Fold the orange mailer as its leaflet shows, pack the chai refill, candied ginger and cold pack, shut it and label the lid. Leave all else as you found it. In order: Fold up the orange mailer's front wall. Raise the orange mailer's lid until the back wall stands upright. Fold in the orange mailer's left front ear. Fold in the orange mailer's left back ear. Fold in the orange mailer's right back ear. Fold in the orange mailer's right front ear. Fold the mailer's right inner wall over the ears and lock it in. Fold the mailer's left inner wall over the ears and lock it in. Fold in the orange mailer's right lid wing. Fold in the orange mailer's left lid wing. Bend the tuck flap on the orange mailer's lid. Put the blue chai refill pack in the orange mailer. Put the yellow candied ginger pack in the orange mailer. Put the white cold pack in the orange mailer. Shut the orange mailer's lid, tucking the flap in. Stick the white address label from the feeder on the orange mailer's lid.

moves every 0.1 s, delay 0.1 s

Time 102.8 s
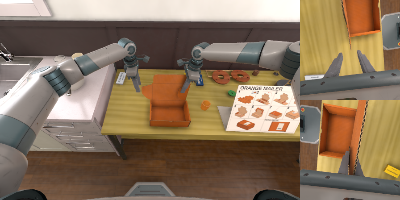C552 R551652385485599497501504600009e613555327 L484649389514599497497498400052e413581332 E500552

L500509551
L519506539
L535503520
R500511496499500499500 L536501494
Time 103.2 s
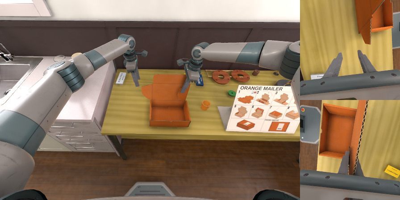C552 R551652385485599496501504600009e613555326 L483652405515599495497496400055e426579335 E500552

L525499472e492505497
L512498458
L508498453
L515499454
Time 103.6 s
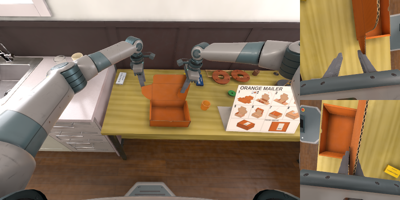C552 R551652385485599496501504600009e612555327 L491652397514599497498497400055e427580335 E500552

L526499459
L537500468
L544500477
L546500489
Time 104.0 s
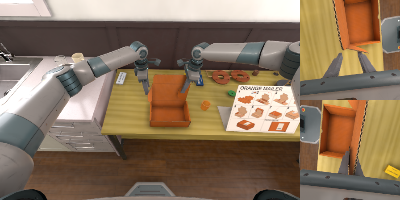C552 R551652384485599496501504600009e613555327 L499652385514599498498498400054e423583333 E500552

L544500499
L534500505
L522500507500500500488
L510500506
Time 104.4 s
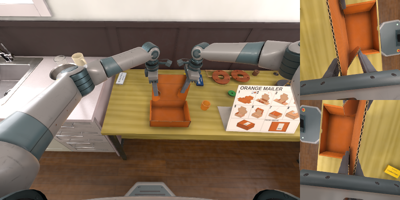C552 R551652385485599496501504600009e612555327 L512652384514599496497497400053e434583335 E500552

L503500505
hold
hold
hold
